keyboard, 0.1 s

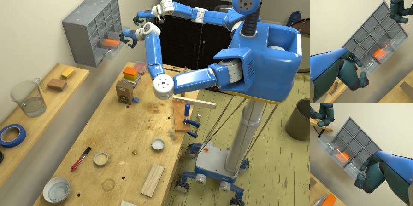R -117 862 1406, -37 92 9, -90 -39 21, 4, tips 17 33 106, 18 61 108, 6 43 74. L -185 860 1216, -36 92 14, 83 39 -41, 10, tips 17 -29 107, 18 -65 108, 6 -43 74. Base. Camera 1436, -2 75 67, 100 2 0

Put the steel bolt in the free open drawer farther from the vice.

R> a1 r1 L> a1 w1 x1
